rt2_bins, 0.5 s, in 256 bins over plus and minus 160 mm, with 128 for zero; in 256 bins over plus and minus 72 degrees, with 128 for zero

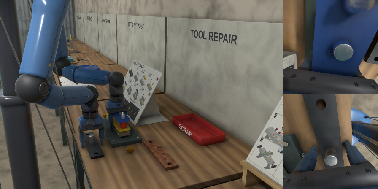R 168 -126 12, 0 0 -100, -100 1 0, 73. L 312 -35 40, 0 0 -100, -100 0 0, 58. Base. Camera -29 -1218 569, 35 89 -29, 93 -37 0

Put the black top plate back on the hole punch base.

0 128 128 128 128 128 128 211 128 128 126 128 128 128 124 128 128 128
